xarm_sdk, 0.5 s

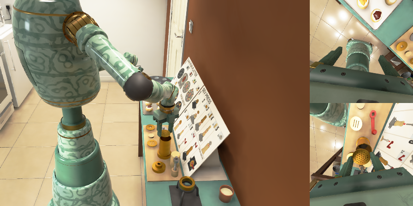R 318 -388 155, 0 0 -100, 100 5 0, 51. L 346 35 142, 0 0 -100, 0 -100 0, 110. Base. Camera -252 -1186 881, 46 73 -51, 86 -51 4
right.set_servo_cartesian([318.2, -388.3, 154.8, 180.0, 0.0, 92.9])
right.set_gripper_position(395)
left.set_servo_cartesian([346.3, 35.3, 142.5, -180.0, 0.0, 0.0])
left.set_gripper_position(850)
base.move(0.0, 0.0, 0.0)

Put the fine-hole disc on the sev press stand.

right.set_servo_cartesian([291.5, -527.3, 151.0, 179.9, 0.2, 101.4])
right.set_gripper_position(318)
left.set_servo_cartesian([346.4, 35.4, 142.4, -180.0, 0.0, 0.0])
base.move(0.3, 0.0, 0.0)
